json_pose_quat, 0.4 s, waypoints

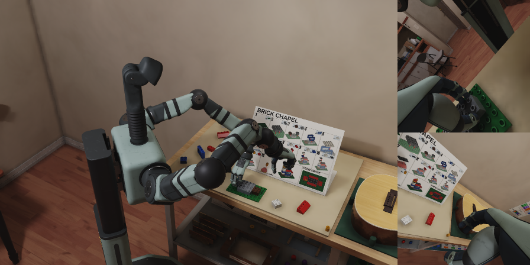R 513 -271 332, -1 0 -100, 100 8 -1, 45, tips 12 10 104, 19 68 105, 5 68 105, -8 34 55. L 474 15 44, -1 0 -100, 77 64 0, 26, tips 12 -20 104, 19 -58 105, 4 -58 105, -9 -36 47. Base. Camera -155 -1275 1335, 27 77 -58, 94 -34 -2
{"right": {"position": [0.513, -0.271, 0.332], "rotation": [0.000, -0.677, -0.736, 0.003], "gripper": 0.045, "thumb": [0.012, 0.010, 0.104], "index": [0.019, 0.068, 0.105], "middle": [0.005, 0.068, 0.105], "ring": [-0.008, 0.034, 0.055]}, "left": {"position": [0.474, 0.015, 0.044], "rotation": [0.003, -0.426, -0.904, 0.000], "gripper": 0.026, "thumb": [0.012, -0.020, 0.104], "index": [0.019, -0.058, 0.105], "middle": [0.004, -0.058, 0.105], "ring": [-0.009, -0.036, 0.047]}, "base": [0.000, 0.000, 0.000]}

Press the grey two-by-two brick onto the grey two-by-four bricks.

{"right": {"rotation": [0.000, -0.677, -0.736, 0.004], "index": [0.019, 0.069, 0.105], "middle": [0.005, 0.069, 0.105], "ring": [-0.008, 0.033, 0.054]}, "left": {"position": [0.474, 0.015, 0.040], "rotation": [0.003, -0.426, -0.905, -0.001], "gripper": 0.011, "thumb": [0.014, -0.048, 0.093], "index": [0.018, -0.042, 0.100], "middle": [0.004, -0.044, 0.100], "ring": [-0.009, -0.037, 0.047]}}
